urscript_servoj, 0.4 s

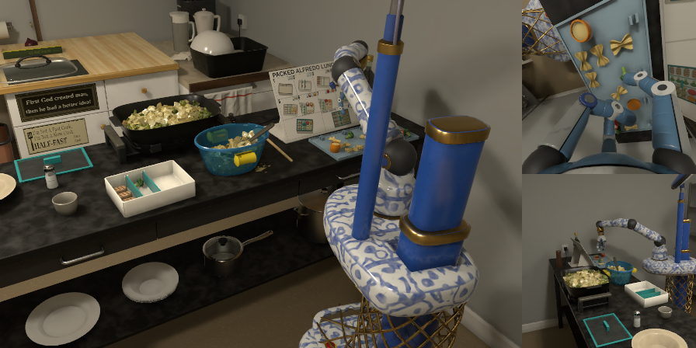R joints -18 55 -63 67 47 89 -3, 593 -104 968, -9 5 -99, 82 -56 -10, 46, tips 0 28 103, 28 16 147, -28 16 147. Torso joints 493. Base. Camera -1017 722 1690, 84 -24 -50, -26 -97 2
servoj([-0.3151, 0.9631, -1.0969, 1.1636, 0.8136, 1.5555, -0.0537])
rq_move(173)
set_thumb([0.000, 0.028, 0.103])
set_index([0.028, 0.016, 0.147])
set_middle([-0.028, 0.016, 0.147])
set_torso([0.493])
set_base([0.000, 0.000, 0.0000])

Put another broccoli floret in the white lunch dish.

servoj([-0.1464, 1.1250, -1.0686, 1.0103, 0.9748, 1.6063, 0.2941])
rq_move(174)
